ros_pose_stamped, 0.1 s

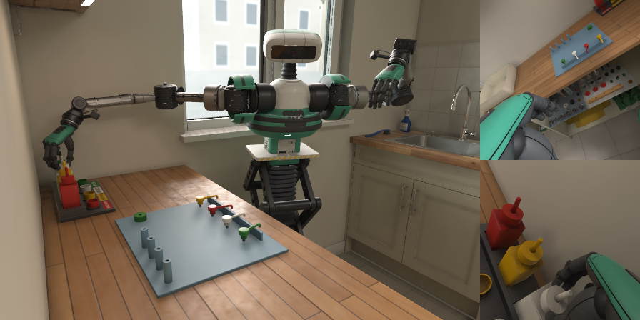R 87 -858 128, 0 -1 -100, 78 -62 1, 31, tips 15 24 124, 24 70 126, 6 69 125, -10 40 66, -21 39 59. L 298 236 337, 0 0 -100, -46 89 0, 96, tips 15 12 123, 21 -106 124, 4 -106 125, -13 -107 122, -28 -104 102. Base. Camera 1295 -510 438, -94 23 -26, 24 97 0
right_pose: {position: {x: 0.0873, y: -0.8582, z: 0.1280}, orientation: {x: 0.900, y: 0.436, z: -0.003, w: 0.006}}
right_gripper: {position: 0.0307}
right_thumb: {thumb_x: 0.0151, thumb_y: 0.0241, thumb_z: 0.1242}
right_index: {index_x: 0.0242, index_y: 0.0702, index_z: 0.1255}
right_middle: {middle_x: 0.0061, middle_y: 0.0693, middle_z: 0.1249}
right_ring: {ring_x: -0.0096, ring_y: 0.0400, ring_z: 0.0655}
right_little: {little_x: -0.0211, little_y: 0.0389, little_z: 0.0587}
left_pose: {position: {x: 0.2983, y: 0.2360, z: 0.3374}, orientation: {x: 0.238, y: -0.971, z: 0.001, w: 0.001}}
left_gripper: {position: 0.0960}
left_thumb: {thumb_x: 0.0151, thumb_y: 0.0120, thumb_z: 0.1231}
left_index: {index_x: 0.0211, index_y: -0.1057, index_z: 0.1242}
left_middle: {middle_x: 0.0040, middle_y: -0.1062, middle_z: 0.1253}
left_ring: {ring_x: -0.0125, ring_y: -0.1069, ring_z: 0.1215}
left_little: {little_x: -0.0281, little_y: -0.1044, little_z: 0.1022}
base: {forward: 0.0000, left: 0.0000, turn_left: 0.000}

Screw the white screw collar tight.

right_pose: {position: {x: 0.0873, y: -0.8583, z: 0.1286}, orientation: {x: 0.915, y: 0.404, z: -0.003, w: 0.005}}
right_gripper: {position: 0.0145}
right_thumb: {thumb_x: 0.0191, thumb_y: 0.0591, thumb_z: 0.1102}
right_index: {index_x: 0.0212, index_y: 0.0522, index_z: 0.1195}
right_middle: {middle_x: 0.0051, middle_y: 0.0533, middle_z: 0.1179}
right_ring: {ring_x: -0.0096, ring_y: 0.0400, ring_z: 0.0632}
right_little: {little_x: -0.0201, little_y: 0.0387, little_z: 0.0562}
left_pose: {position: {x: 0.2985, y: 0.2360, z: 0.3374}, orientation: {x: 0.238, y: -0.971, z: 0.001, w: 0.001}}
base: {forward: -0.0001, left: -0.0001, turn_left: 0.000}
